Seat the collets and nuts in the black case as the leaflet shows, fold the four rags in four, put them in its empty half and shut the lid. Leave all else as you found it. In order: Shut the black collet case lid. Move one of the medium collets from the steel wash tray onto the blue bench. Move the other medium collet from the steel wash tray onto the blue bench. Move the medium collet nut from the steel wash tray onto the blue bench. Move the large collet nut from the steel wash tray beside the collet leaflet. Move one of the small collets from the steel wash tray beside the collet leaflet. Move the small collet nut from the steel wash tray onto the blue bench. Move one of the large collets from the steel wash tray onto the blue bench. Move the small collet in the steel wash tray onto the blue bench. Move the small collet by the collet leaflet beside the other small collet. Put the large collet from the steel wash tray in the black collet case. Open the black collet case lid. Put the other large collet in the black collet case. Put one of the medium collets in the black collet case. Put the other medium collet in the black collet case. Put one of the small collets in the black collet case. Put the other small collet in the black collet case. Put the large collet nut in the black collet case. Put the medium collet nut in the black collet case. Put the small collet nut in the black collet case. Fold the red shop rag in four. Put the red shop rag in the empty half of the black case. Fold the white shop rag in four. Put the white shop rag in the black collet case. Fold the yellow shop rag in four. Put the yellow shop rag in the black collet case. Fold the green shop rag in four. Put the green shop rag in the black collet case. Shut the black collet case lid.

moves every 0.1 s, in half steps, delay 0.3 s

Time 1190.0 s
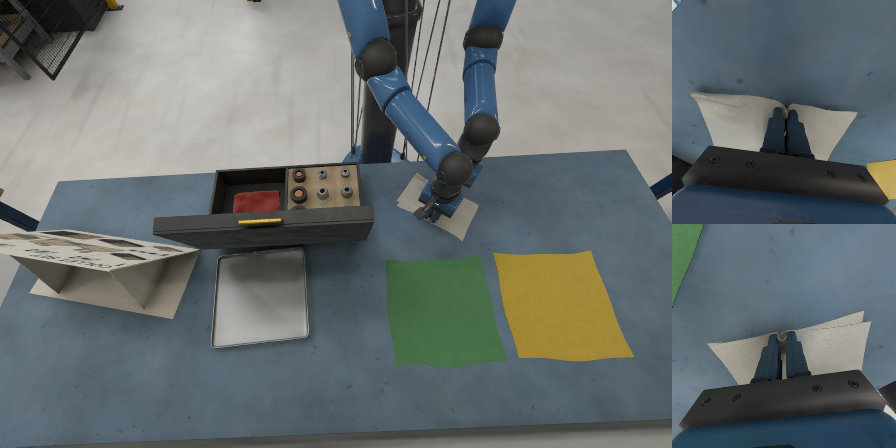C562 R560695355503600504420500560012e518617419 L573695373490598485581500441008e595632460

hold
hold
R498490502 L502488502
R498472502 L502472502502500500490
R500460500 L500462500
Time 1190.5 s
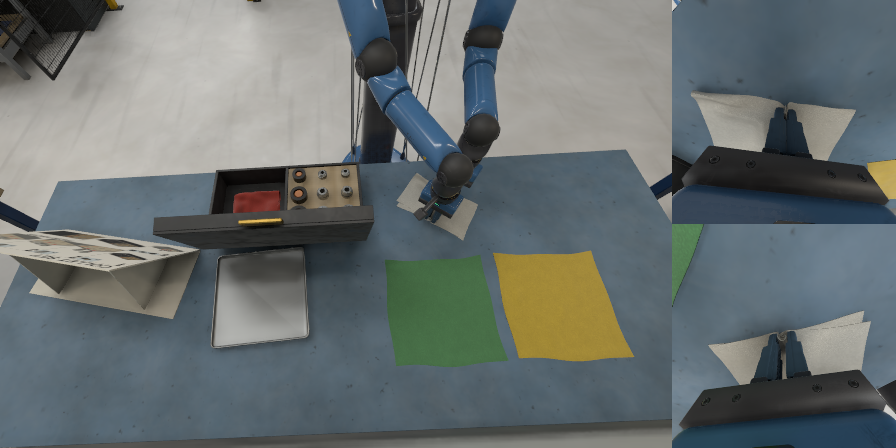C562 R560695355503600504420500559012e518617418 L573695373489598485580500441005e595632460

R500458500 L500458500500500500500
R500460500 L500460502
R500466500 L500466502
R498482500 L500482500
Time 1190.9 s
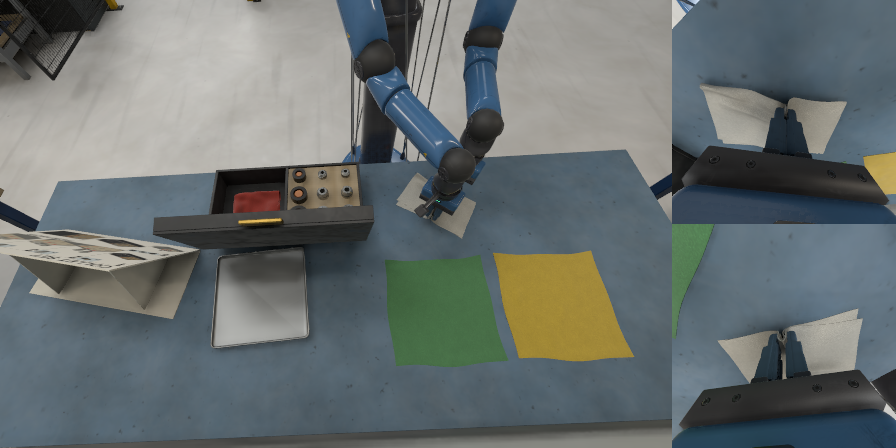C562 R560689355503600504420500560012e517618420 L573689373489598486580500441004e595632460

R498496500
L500500500
hold
hold
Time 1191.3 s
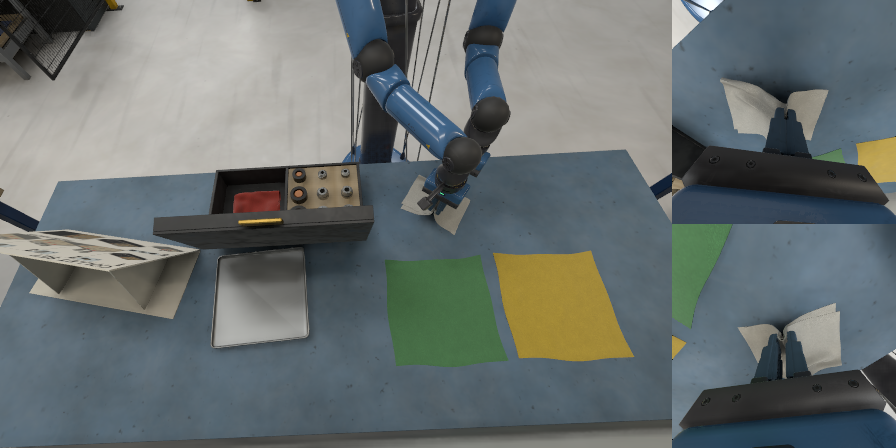C562 R560683355503600504420500560012e517618421 L573683373489598486580500441004e595632460

R500480500498502500500 L502482502498502500500
R500460500 L502462500498504500500
R498446502496504500500 L502446500498504500500
R496436502496506500500 L500436498496506498500
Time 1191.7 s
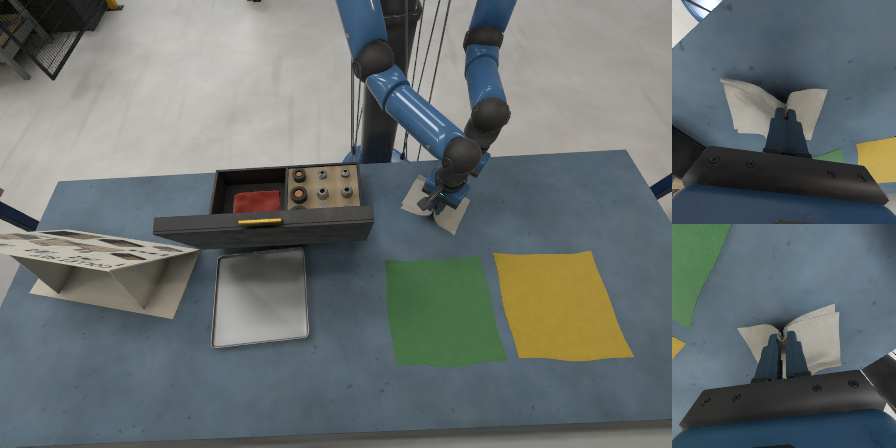C562 R560682355503600504420500560012e516619421 L573681373489598485580500440004e595632460

R490434503494510497500 L496434496494508497500
R486436501492514497500 L493438493492512497500
R480446500488518495500 L491446491490516495500
R476456500487520493500 L489456489487520493500
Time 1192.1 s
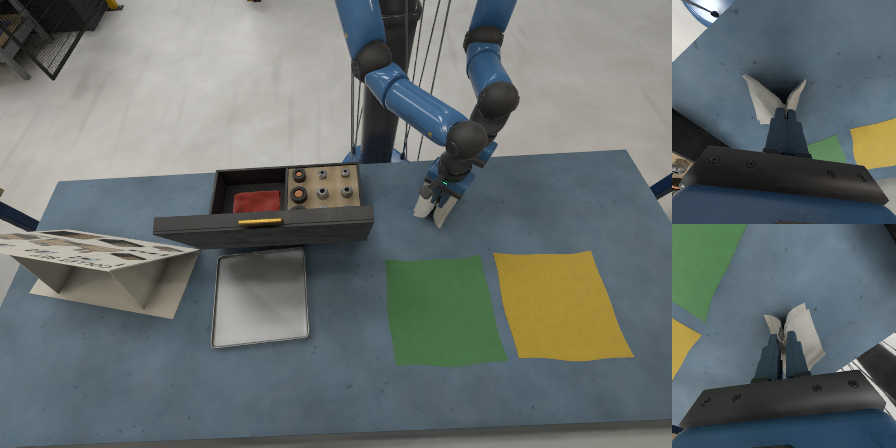C562 R560670355504600501422503563012e515620423 L574670373489598483578497437004e595632458

R474460500485522491500 L485460487483524490500
R472460499483524490500 L483460486483524490500
R470462499483524492500 L483462486485522491500
R466464499485524493500 L479464486485522491500
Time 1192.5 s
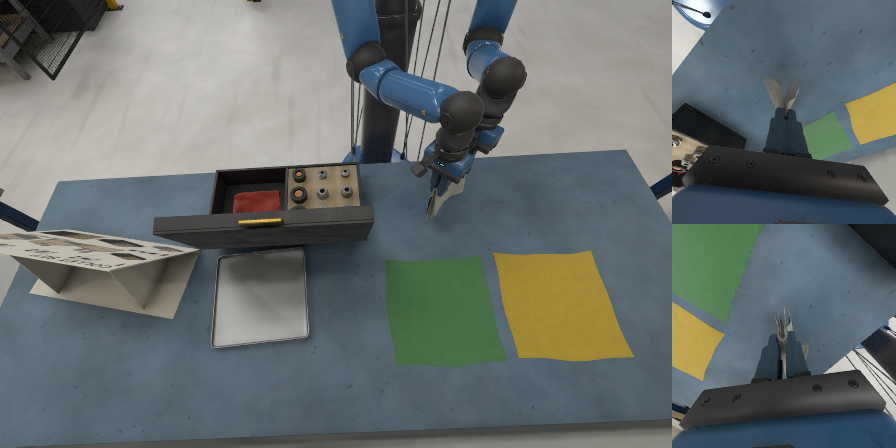C562 R555658355508599490432513572012e511624428 L571658371491597476568488428004e594632457

R456466498487524493500 L469464483485524493500
R446466497489524493500 L457464482487526493500
R434468498491524493500 L444466481489524493500
R428472497491524493500 L434470480491524493500
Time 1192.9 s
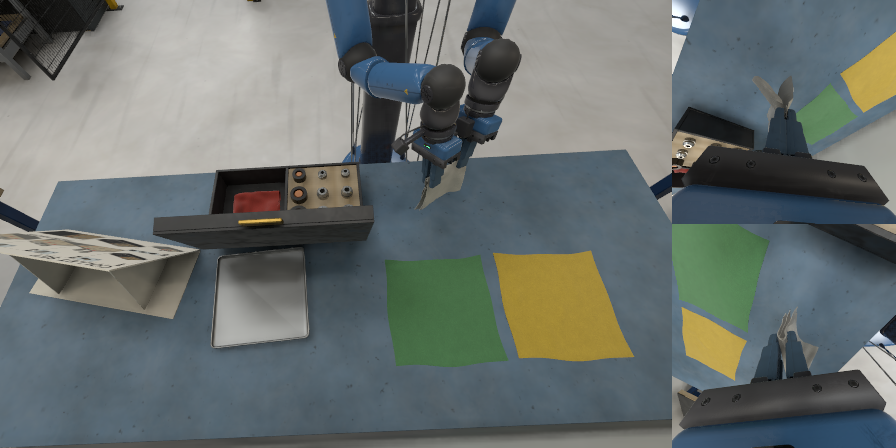C562 R548650355512596476448527581012e506627434 L567650367492594465553474419004e592631455

R426474497491524493500 L430472479491526493500
R426474499490524495500 L430472479491524493500
R426474499490524495500 L432472480491524493500
R428474499493524493500 L431472482491524493500
